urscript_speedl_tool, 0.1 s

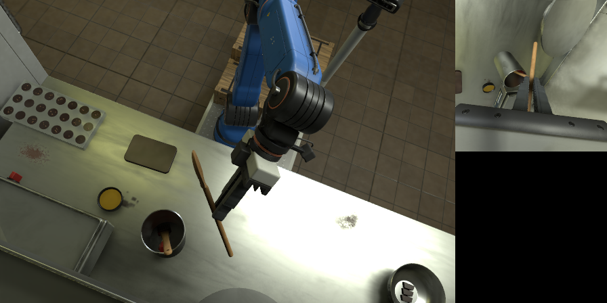R 50 676 144, -43 74 -51, 1 -56 -83, 10. Camera 957, 9 92 38, 100 -10 0

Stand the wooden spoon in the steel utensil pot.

speedl(in_tool([-0.172, 0.049, 0.029, 0.40, -0.26, -0.75]), a=5)
rq_move(255)
